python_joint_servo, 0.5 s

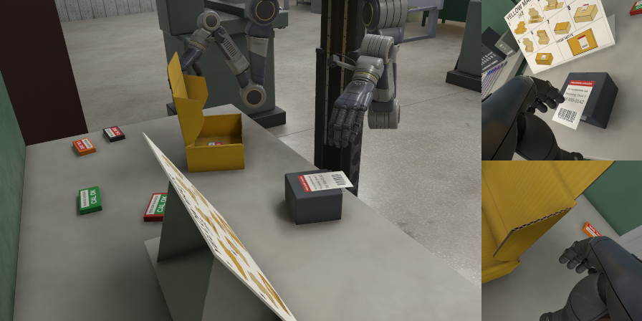R joints 44 13 4 136 20 -115 -19, 322 -362 957, -1 0 -100, 97 -26 0, 75, tips 15 2 125, 21 92 126, 4 92 125, -13 92 122, -28 92 108. L joints 48 10 -33 132 14 -93 -5, 423 250 952, 17 0 -99, -99 0 -17, 74, tips 15 -2 125, 21 -92 126, 4 -92 125, -13 -92 121, -27 -93 108. Torso joints 575. Base. Camera 1295 627 1380, -69 -56 -46, -60 80 -6
right.servo_j([0.760, 0.225, 0.068, 2.376, 0.348, -2.012, -0.326])
right.gripper.move(0.075)
right.move_thumb(0.015, 0.002, 0.125)
right.move_index(0.021, 0.092, 0.126)
right.move_middle(0.004, 0.092, 0.125)
right.move_ring(-0.013, 0.092, 0.122)
right.move_little(-0.028, 0.092, 0.108)
left.servo_j([0.834, 0.169, -0.583, 2.297, 0.251, -1.621, -0.094])
left.gripper.move(0.074)
left.move_thumb(0.015, -0.002, 0.125)
left.move_index(0.021, -0.092, 0.126)
left.move_middle(0.004, -0.092, 0.125)
left.move_ring(-0.013, -0.092, 0.121)
left.move_little(-0.027, -0.093, 0.108)
torso.move(0.575)
base.move(0.000, 0.000, 0.000)

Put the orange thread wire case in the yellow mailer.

right.servo_j([0.759, 0.225, 0.068, 2.373, 0.347, -2.009, -0.326])
right.move_index(0.021, 0.091, 0.125)
right.move_middle(0.004, 0.091, 0.125)
right.move_ring(-0.012, 0.091, 0.122)
right.move_little(-0.028, 0.093, 0.108)
left.servo_j([0.832, 0.172, -0.585, 2.294, 0.249, -1.620, -0.091])
left.move_thumb(0.015, -0.003, 0.124)
left.move_index(0.021, -0.091, 0.126)
base.move(0.007, -0.005, 0.026)
